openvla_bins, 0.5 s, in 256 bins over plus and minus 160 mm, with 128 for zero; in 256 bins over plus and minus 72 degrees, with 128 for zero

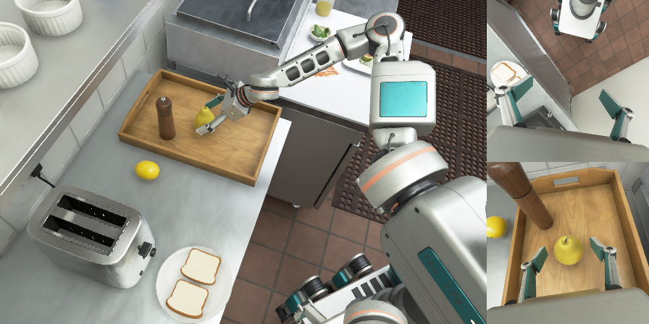R -123 -145 1231, -70 25 67, 21 -83 52, 100. L 146 366 710, -10 52 85, 43 79 -43, 144. Camera 1945, 10 -52 -85

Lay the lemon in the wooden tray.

128 120 50 124 142 122 150 128 128 128 128 128 128 255
